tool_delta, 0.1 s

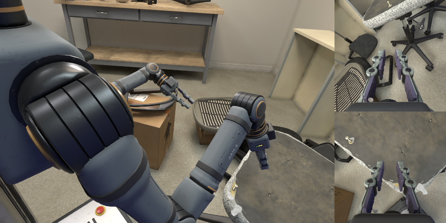R 319 459 420, 47 88 6, -5 9 -99, 25. L 125 491 785, 78 46 -42, -61 42 -67, 20. Camera 1166, 3 57 82, 100 -5 0

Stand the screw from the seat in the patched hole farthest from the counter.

done
